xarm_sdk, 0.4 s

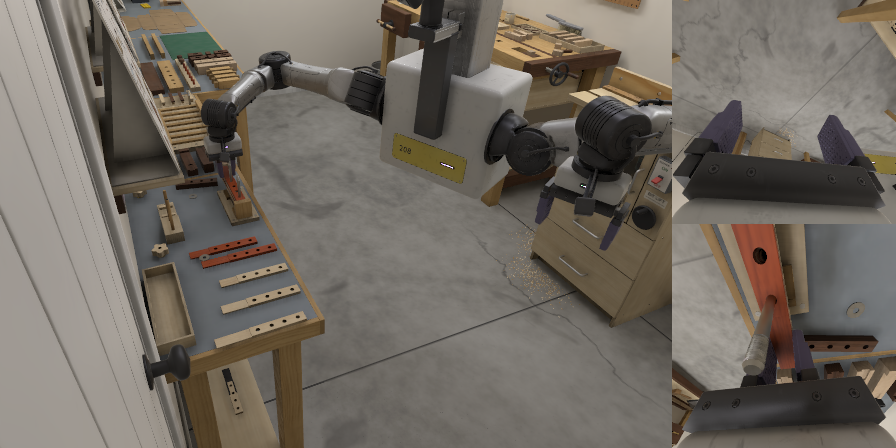R 329 -507 65, 0 0 -100, 90 -43 0, 23. L 322 410 316, 0 0 -100, 0 -100 0, 94. Base. Camera 1080 531 784, -62 -52 -59, -65 76 2
right.set_servo_cartesian([329.2, -506.8, 64.9, -179.9, -0.1, 64.7])
right.set_gripper_position(207)
left.set_servo_cartesian([322.2, 410.0, 316.1, 180.0, 0.0, 0.1])
left.set_gripper_position(850)
base.move(0.0, 0.0, 0.0)

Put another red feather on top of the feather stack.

right.set_servo_cartesian([329.3, -506.8, 64.1, -179.9, -0.1, 64.9])
right.set_gripper_position(300)
left.set_servo_cartesian([322.3, 410.2, 316.2, 180.0, 0.0, 0.1])
base.move(0.1, 0.0, 0.0)
